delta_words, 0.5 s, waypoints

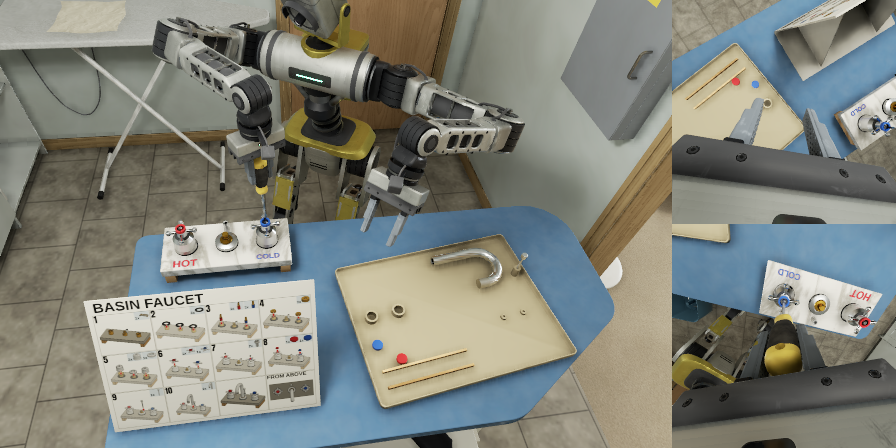R -133 750 768, 0 100 0, -81 0 -59, 31. L 121 744 607, -28 88 -39, -81 0 58, 50. Base. Camera 1040, 4 76 64, 100 -5 0

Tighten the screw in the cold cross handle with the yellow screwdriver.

R left 1 near 3 ccw 61 close 10 L tipaway 0 B500500500
